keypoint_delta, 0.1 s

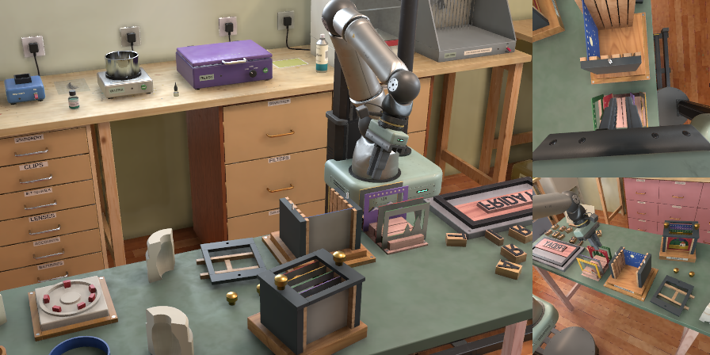R 261 747 1560, -28 95 -13, -37 2 93, 14. Base. Camera 934, 0 44 90, 100 1 0

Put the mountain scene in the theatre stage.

R507508521536509514536509514
